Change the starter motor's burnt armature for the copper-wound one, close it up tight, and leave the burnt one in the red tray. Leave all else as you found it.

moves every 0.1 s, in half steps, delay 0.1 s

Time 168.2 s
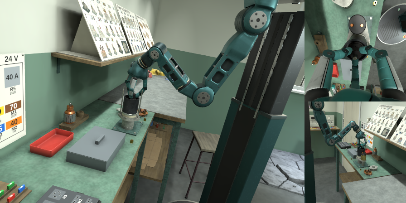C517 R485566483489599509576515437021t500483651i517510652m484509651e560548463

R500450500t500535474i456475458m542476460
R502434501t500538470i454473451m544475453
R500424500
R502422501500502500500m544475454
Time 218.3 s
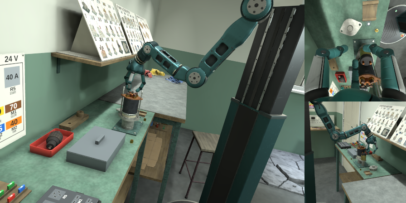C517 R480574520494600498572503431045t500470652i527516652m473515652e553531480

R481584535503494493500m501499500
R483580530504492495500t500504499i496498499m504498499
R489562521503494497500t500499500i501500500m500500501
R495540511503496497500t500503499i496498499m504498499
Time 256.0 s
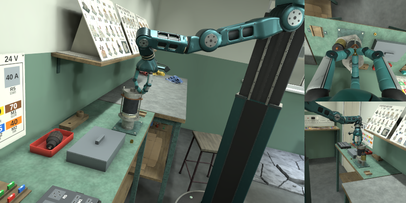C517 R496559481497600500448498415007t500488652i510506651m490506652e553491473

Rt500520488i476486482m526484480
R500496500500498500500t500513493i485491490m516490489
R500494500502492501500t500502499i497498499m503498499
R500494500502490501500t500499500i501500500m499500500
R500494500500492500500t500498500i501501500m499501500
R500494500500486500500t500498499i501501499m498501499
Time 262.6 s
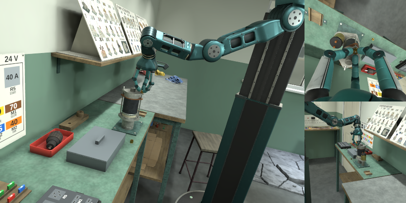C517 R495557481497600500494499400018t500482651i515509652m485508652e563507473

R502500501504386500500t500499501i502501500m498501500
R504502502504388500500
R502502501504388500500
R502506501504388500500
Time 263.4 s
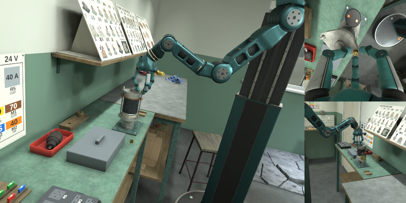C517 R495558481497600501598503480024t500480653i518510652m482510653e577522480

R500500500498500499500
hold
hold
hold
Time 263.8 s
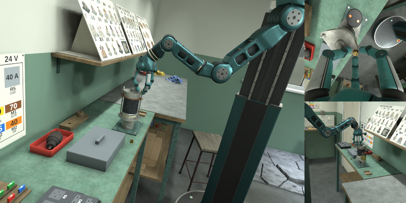C517 R495558481497600501598503482024t500480653i518510652m482510653e577522480

hold
R501500498
R501502498
hold
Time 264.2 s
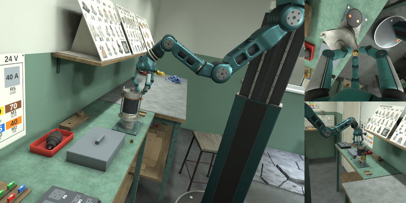C517 R495558481497600501598503482024t500480653i518510652m482510653e577522480

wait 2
Rt500505500i496498500m505497500
hold
Rt500505500i496498500
Rt500505500i496497500m505497500
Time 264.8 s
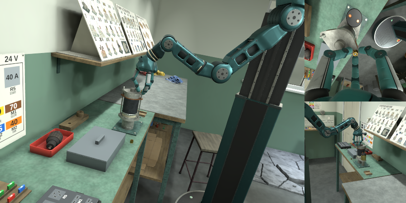C517 R495559481497600501598503482018t500484653i516509653m485508653e577522480

Rt500505500i496498500m505497500
Rt500501500i496497500m501499500
Rt500505497i494497497m507496496
Rt500514492i483490489m518490488
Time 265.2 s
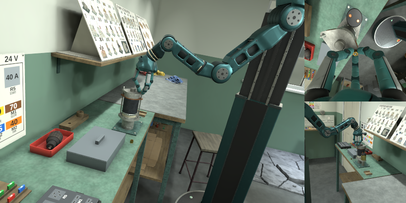C517 R495558481497600501598503482011t500487653i513507653m488507654e577522480

Rt500518490i479488486m522487485
Ri481489487
R502498501499516502500
R502498501499544502500
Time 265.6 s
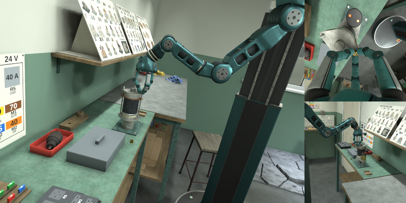C517 R495559481497600501598503482007t500489652i511506652m490506652e577522480

R502498501498574499500
R500498500496596498500i480489486m521487485
R501498498497608501500t500519489i478487484m524486483
R501498498497612501500t500521487i475486481m526485480
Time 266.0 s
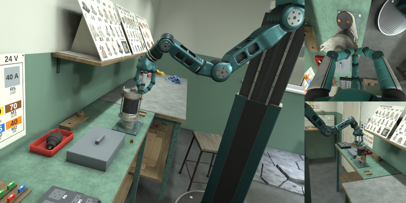C517 R495559481497600500571502430007t500488652i511506652m490506652e572518475

R501498498497614501500t500522486i474485480m527484478
R501498498497614501500m527484479
R501496498497608501500
R501496498496596500500
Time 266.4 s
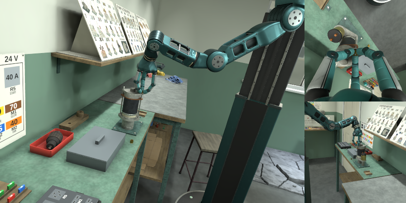C517 R496559482496600500506500400007t500489652i511506651m490506652e564508473

R498496499496586500500
R500496500498554499500
R501496498500520500500
Rt500520489i476486483m525485481
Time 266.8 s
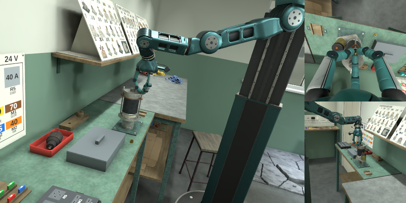C517 R496559482496600501449499414007t500489651i511506651m490506652e554492473

Rt500515492i482489488m519488487
Rt500513493i484491490m517490489
R500496500500496500500t500505497i494496496m507496496
R500496500500490500500t500500499i501500500m500500499
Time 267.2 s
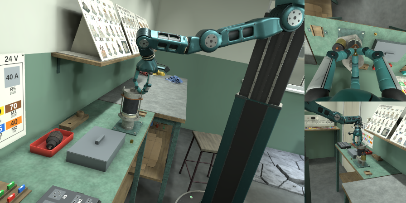C517 R496559482497600501449499414008t500488652i511506652m489506652e554492473

R501496498500490500500t500499500m499500500
R501494498500490500500t500499500i501500500m499501500
R500494500500476500500t500499500i501501500m498501500
R500496500500456500500t500496499i504503499m495503499
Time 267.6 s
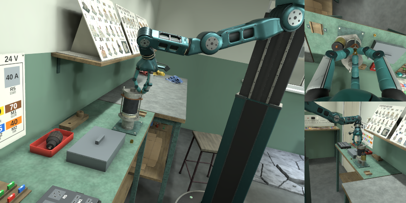C517 R495558481496600500459499409012t500486652i513507652m488507652e556496473

R501498498503426499500t500494500i505503500m495503500
R501500498504402500500i504502500
R503500499504390500500i502501501
R504500502504388500500
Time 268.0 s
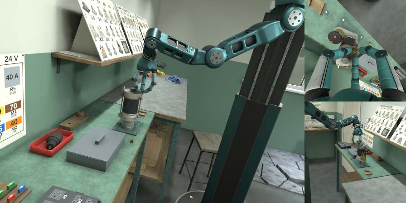C517 R495557481497600500513500401022t500480652i517510652m483510652e563507472

R503500503504388500500
R501502503503388499500
R499506502503388499500
R499508502504392502500
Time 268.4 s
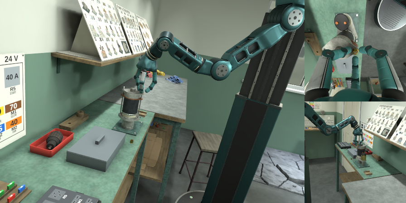C517 R496557481498600500582502443023t500480652i517510652m483510652e573519476

R500506500501430503500
R500504500499472502500
hold
hold
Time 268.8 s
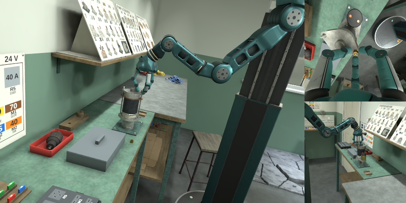C517 R495558481496600500598504482023t500480652i517510652m483510652e577522480

Rt500502500i498499500m502499500
R502500501t500505500i496498500m504498500
Ri496498500
Rt500505500i496497500m504498500
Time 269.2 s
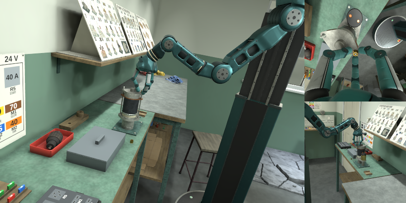C517 R495559481496600500598504482018t500483652i515509653m485509652e577522480

Rt500505500i496497500m504498500
Rt500505500i496497500m504498500
Rt500501499i499499499m501499499
Rt500508495i489494493m511494493
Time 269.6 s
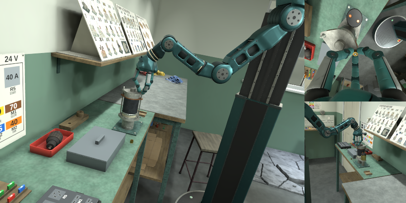C517 R495558481496600500598504482011t500487653i512507653m487507653e578522480

Rt500516490i479488485m521488485
Rt500523486i472484478m528484478
R500498500500504500500t500521487i473485480m527485480
R500498500500526500500
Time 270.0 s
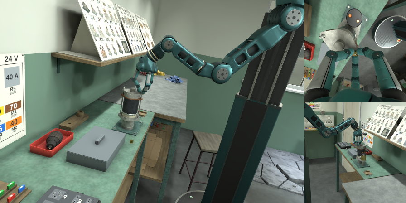C517 R496559481497600500598503481007t500489651i510506651m489506651e578522480

R501498498498556499500m526485481
R501498498498584499500
R501498498497604501500
R501498498497612501500
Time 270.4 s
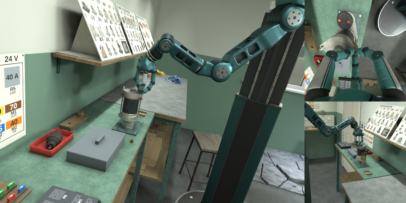C517 R496559482497600500572502431007t500489651i510506651m490506651e574519476

R501498498497612501500
R501498498497614501500
R499496497496612500500
R498496499496604498500
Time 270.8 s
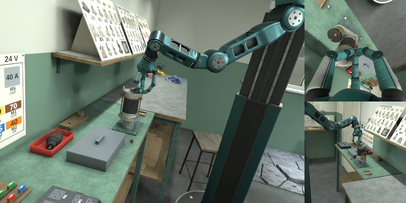C517 R496559481496600500498500400007t500489651i510506651m490506651e563507473

R498496499496594498500
R498496499498574499500
R500496500500540500500
hold
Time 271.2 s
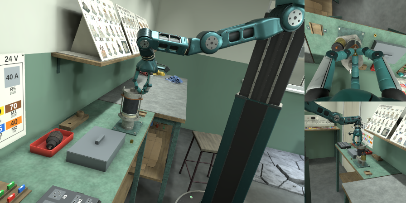C517 R496559481497600501450499414007t500489651i510506651m490506651e554493473

hold
R500496500498494499500t500517490i477487484m522487484
R500496500500490500500t500508496i490494494m510494494
R500494500500490500500t500499500i501500500m499500500
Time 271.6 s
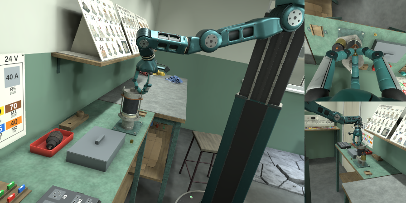C517 R496559481497600500450499413007t500489651i510506651m490506651e554492473

R500492500500490500500t500499500
R500492500500476500500t500499500i501501500m499501500
R501494498500454500500t500498499i501500499m498501499
R501498498502424501500t500496499i503502499m496502500
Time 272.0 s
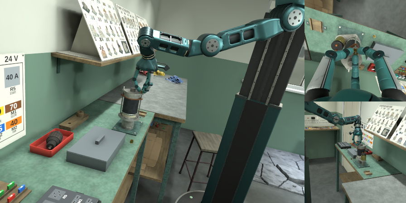C517 R495557481497600500464499407012t500486652i513507652m488507652e556496473

R501500498504400500500t500495500i504502500m496503500
R503502499504388500500t500496501i504502501m496502501
R502500501504388500500t500497501
R503500503504388500500
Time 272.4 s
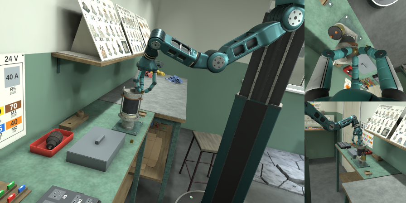C517 R495557481497600500545501411021t500481652i516509652m484509652e569514474

R502502501504388500500t500499501
R502508501503386499500
R499510502502394501500
R499506502502434501500
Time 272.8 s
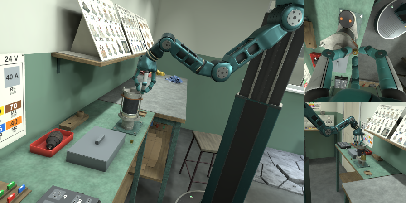C517 R496558481498600501593502463022t500480653i517510652m483510652e575521477

hold
R500500500500496500500
Rm499501500
hold
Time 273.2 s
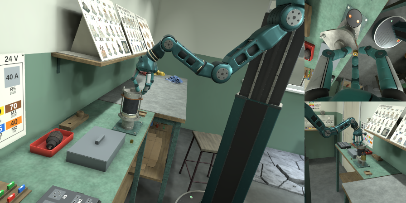C517 R495559481497600501598503482022t500480653i517510652m483510652e577522480

Rt500503500i498499500m502499500
Rt500506499i496498500m503498500
Rt500506500
Rt500505500i496498500m504498500
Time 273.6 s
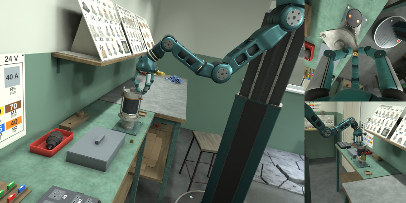C517 R495559482497600501598503482017t500484652i515508652m485509652e577522480

Rt500504500i496498500m504498500
Rt500501500i496498500
Rt500501500i499499500m501500500
Rt500510495i489493493m511494494
Rt500518490i479488485m521488486
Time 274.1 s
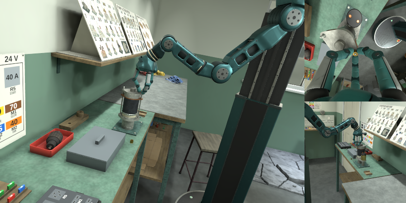C517 R495558482497600501598503482012t500486653i512507653m487508653e577522480

Rt500524485i472484478m527484479
R501500498500506500500t500522486m526485480
R501498498497530501500i474485480
R503498499497560501500t500521487
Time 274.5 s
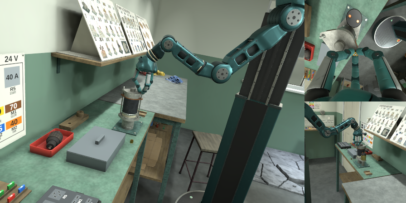C517 R495559481497600501597503478007t500489651i510506651m489506651e577522479

R501498498497586501500m525486481
R501498498498604499500
R501498498497612501500
R501498498497614501500
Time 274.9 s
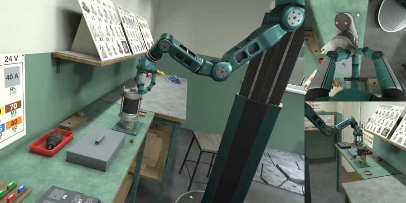C517 R496559482497600500564502423007t500489652i510506651m489506651e571516474

R501498498497614501500
R499498497497612501500
R499498497498604499500
R498498499496594498500
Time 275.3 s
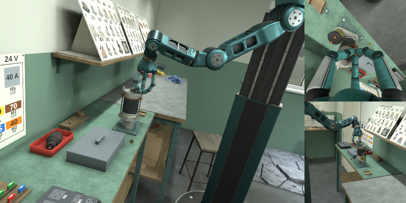C517 R496559482496600500487500401007t500489652i510506651m489506651e559502472

R498498499498572499500
R498496499500538500500
hold
R498496499497502501500
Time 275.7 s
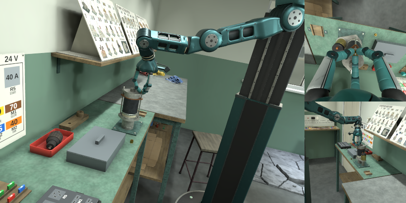C517 R496559482497600501448499414007t500489651i510506651m489506651e553491473

hold
hold
hold
R498498499502494501500t500512494i485491491m515491491
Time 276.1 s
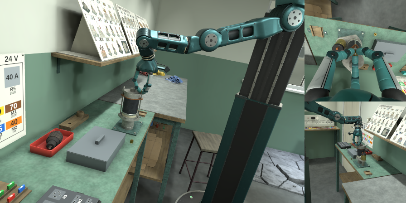C517 R496559482497600500448498415007t500489651i510506651m489506651e553491473

R500496500502490501500t500501499i498499499m502499499
R500494500500490500500t500499500i501500500m499500500
R498494499500490500500t500499500i501501500m499501500
R500494500500474500500t500499499i501501499m499501499
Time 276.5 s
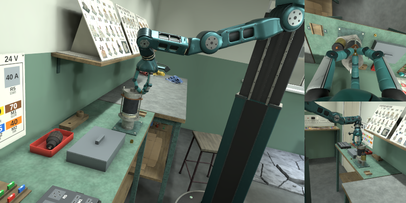C517 R496558481497600500453499412011t500487652i512507652m488507652e555494473

R500494500502452501500t500498499i501501499m498501499
R501496498502424501500t500494499i504502499m496502500
R501500498503402499500t500494500i505503500m496502501
R503502499504390500500t500496501i504502501
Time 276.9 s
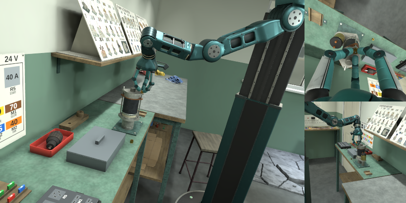C517 R495557481496600500494499400017t500483651i514508651m485508651e563507473

R502500501504386500500m498501501
R503500503504388500500
R501502503504388500500
R502506501504388500500
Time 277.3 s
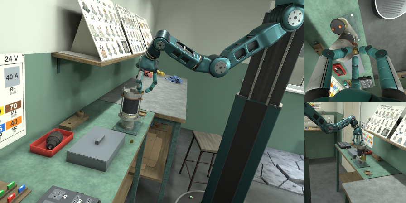C517 R496557481497600500562502422023t500480652i518510652m483510652e571517475

R500510500502394501500
R499508502502434501500
R499504502500476500500
hold
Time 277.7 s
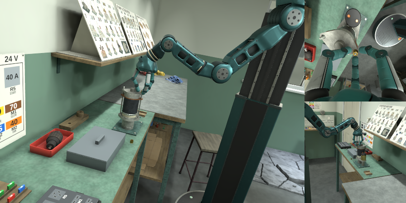C517 R495559481497600501598503480023t500480652i518510652m483510652e577522480

hold
Rt500502500i498499500m502499500
Rt500505500i496498500m503498500
hold
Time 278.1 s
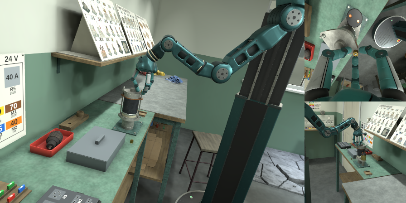C517 R495559481497600501598503482022t500480652i517510652m483510652e577522480

Rt500505500i496498500m504498500
Rt500505500i496498500m504498500
Rt500505500i496498500m504498500
Rt500499500i496498500m499500500
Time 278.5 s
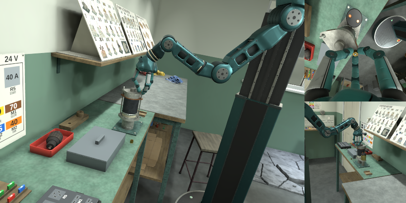C517 R495559481497600500598503482012t500487653i513507653m487507653e577522480

Rt500508496i490494494m510494494
Rt500517490i480488486m521488486
Rt500518490i479488485m522487485
R501498498500504500500t500516491i482489487m519489487
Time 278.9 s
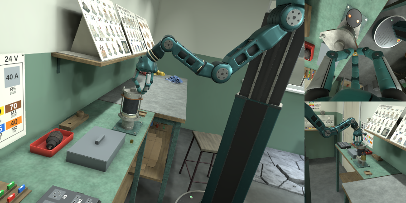C517 R495559482497600500598503482008t500488652i511506652m489507652e577522480

R501498498499530502500t500515492m519489488
R501498498497560501500
R501498498497586501500t500516491i481489487m520488487
R501498498498604499500t500518489i478487484m522487484
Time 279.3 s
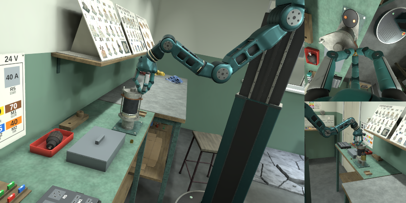C517 R496559482497600500588503453007t500488652i510506651m489506651e575521477

R501498498497612501500t500521488i476486482m525485482
R501498498497614501500t500522487i475485481m526485481
R501498498496614500500t500521487
R501498498496612498500
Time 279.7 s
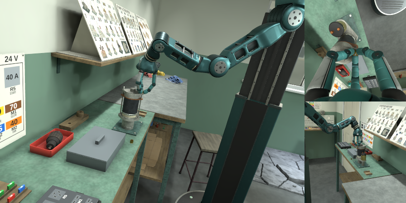C517 R496559482496600500536501407007t500489652i510506651m489506651e569514474

R499498497498604499500
R499498497498592499500
R500498500498572499500
R500496500498538499500
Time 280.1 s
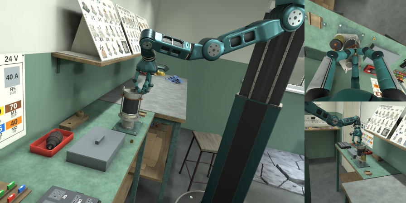C517 R496559482496600501463499407007t500489651i510506651m490506651e557497473

hold
Rt500516491i480488486m520488486
Rm520488486
R500496500500496500500t500510495i488493493m512493493
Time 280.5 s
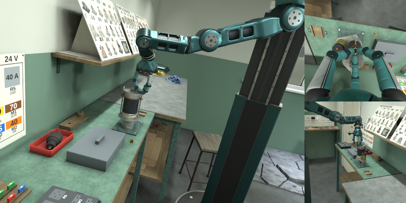C517 R496559482497600501448499415007t500489652i510506651m489506651e553491473

R500496500500492500500t500501499i499499499m501499499
R501496498500490500500t500499500i501500500m499500500
R501494498500492500500t500499500i501500500m499501500
R500494500500484500500t500499499i501501499m499501499
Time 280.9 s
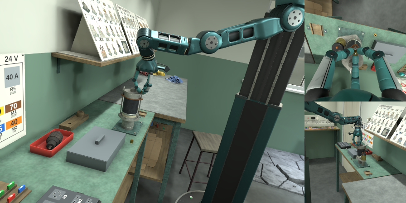C517 R496558481497600500453499412011t500486652i512507652m488507652e554493473

R500494500500466500500t500498499i502501499m498501499
R501496498502442501500t500494500i505503500m496502500
R501498498504414500500m496503501
R503502499504394500500
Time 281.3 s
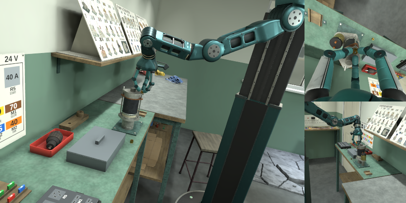C517 R495557481496600500492500400020t500481652i516509652m485509652e561505472

R502500501504388500500m498501501
R502500501504388500500
R501500503504388500500
R501504503503386499500
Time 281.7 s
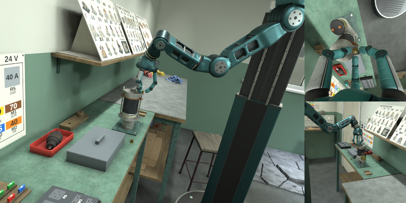C517 R496557481497600500569502427023t500480652i518510652m483510652e572518475

R501508503503388499500
R500510500502410501500
R500506500501452503500
hold
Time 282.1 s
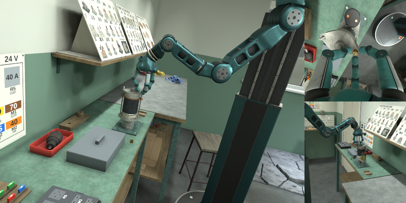C517 R495559481497600501598504481023t500480652i518510652m483510652e577522480

hold
hold
hold
Rt500504500i496498500m504497500
hold
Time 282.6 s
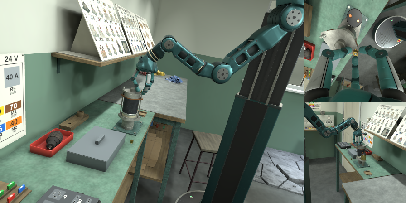C517 R495559481496600501598504482023t500480652i518510652m483510652e578522480

Rt500504500m505497500
Rt500504500i496498500m505497500
Rt500504500i496498500m505497500
Rt500504500i496498500m500500499
